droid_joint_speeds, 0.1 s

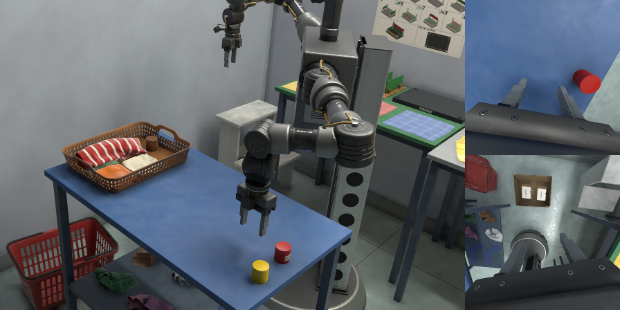R joints 134 60 -130 114 -81 18 -27, 438 -449 213, 0 0 -100, -26 -97 0, 68. L joints 89 107 -97 124 -83 -4 -19, 220 588 72, 1 0 -100, -81 59 -1, 62. Torso joints 705. Base. Camera 173 1829 947, 9 -88 -47, -99 -13 7

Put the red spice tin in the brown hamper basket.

[-0.03, 0.01, 0.00, 0.01, 0.02, -0.03, 0.01, 0.39, -0.40, 0.29, 0.16, 0.04, 0.26, 0.03, -0.25, 0.44, 0.012, 0.000, 0.000, 0.00]
